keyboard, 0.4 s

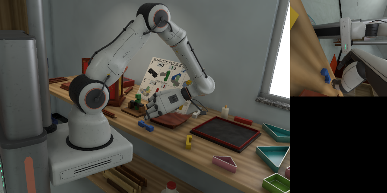R 60 504 1161, -51 66 54, -74 -3 -67, 27, tips 21 32 177, 21 100 179, 9 62 105, -14 57 94, -31 56 84. Base. Camera 585, 2 33 94, 100 -5 0

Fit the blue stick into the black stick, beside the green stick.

> d1 f13 w1 x1
